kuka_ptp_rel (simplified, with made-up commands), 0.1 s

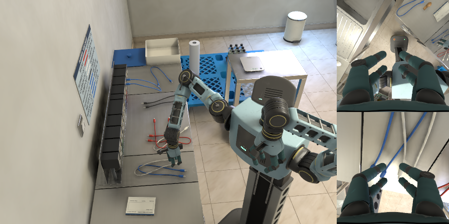R joints 63 109 -106 131 66 -54 142, 235 -411 939, 0 0 -100, -38 -92 0, 26, tips 19 -21 131, 19 21 131, -19 21 131, -19 -21 131. L joints 168 30 -118 83 -27 115 -40, 316 155 1500, 0 0 -100, 0 -100 0, 26, tips 19 21 131, 19 -21 131, -19 -21 131, -19 21 131. Torso joints 839. Base. Camera 955 460 2325, -47 -58 -67, -74 67 -6

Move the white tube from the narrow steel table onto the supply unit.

R: PTP_REL {A1 0.64, A2 0.83, A3 -0.56, A4 -0.84, A5 0.87, A6 0.28, A7 0.63}
L: PTP_REL {A1 -0.02, A2 -0.03, A3 0.00, A4 -0.06, A5 -0.01, A6 0.02, A7 -0.02}
